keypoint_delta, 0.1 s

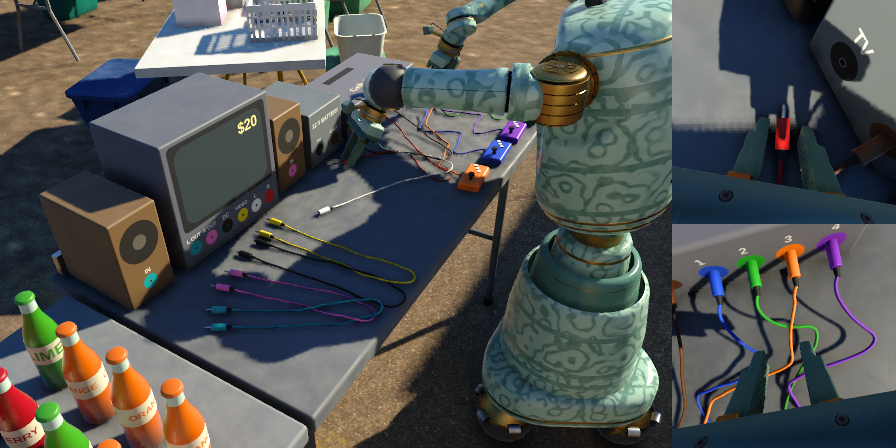R 250 725 1683, -32 93 20, 54 0 84, 32. L -1 789 1376, -48 87 -16, -31 0 95, 29. Base. Camera 804, -3 59 81, 100 4 0

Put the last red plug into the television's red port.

R499501500 L499503499502500497500500505 B500500500
